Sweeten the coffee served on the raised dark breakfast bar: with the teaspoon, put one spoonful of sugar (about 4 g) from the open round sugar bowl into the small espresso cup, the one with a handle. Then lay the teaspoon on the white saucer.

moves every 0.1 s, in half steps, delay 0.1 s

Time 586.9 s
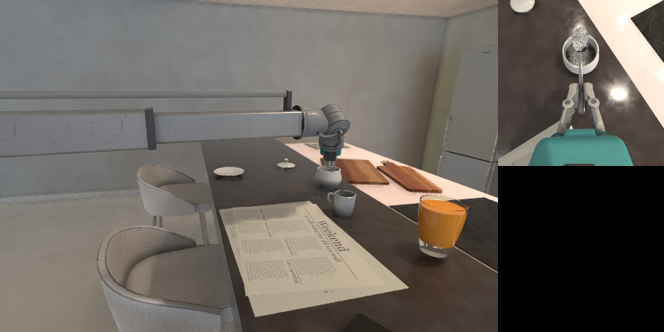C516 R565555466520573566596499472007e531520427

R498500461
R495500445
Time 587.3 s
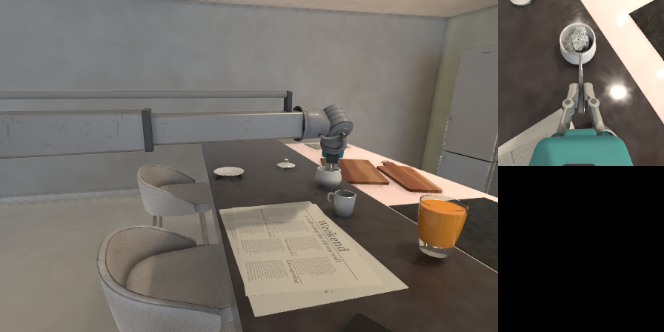C516 R564555456520573566596499472007e530520416

R494498419
R495498415
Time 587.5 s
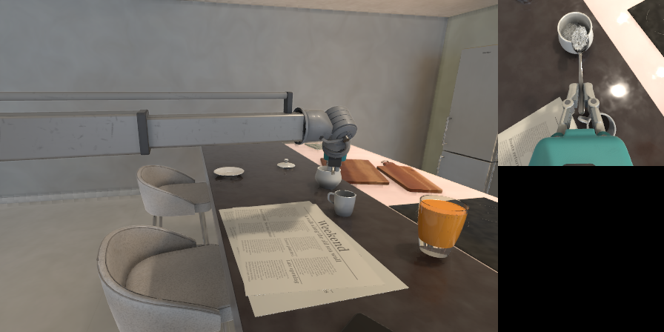C516 R564555450520572567596500472007e530520412

R494498413500502500500
R495500415
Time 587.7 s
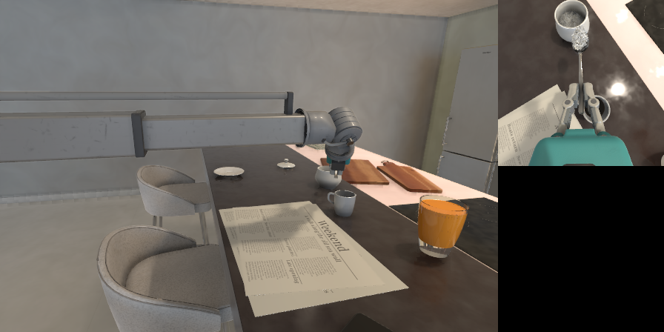C516 R563555441519572566596500472007e529520404

R494500417
R493500422
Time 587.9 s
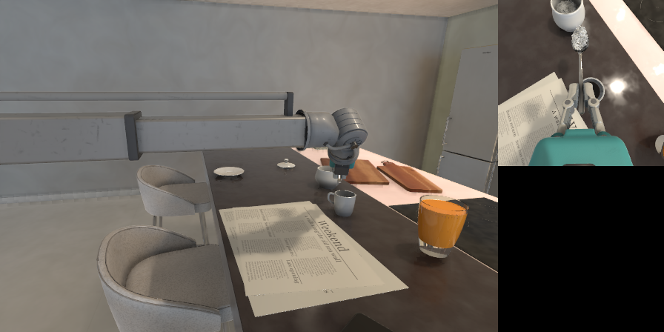C516 R562555431520572566596500471007e528520395

R494500428
R496500443
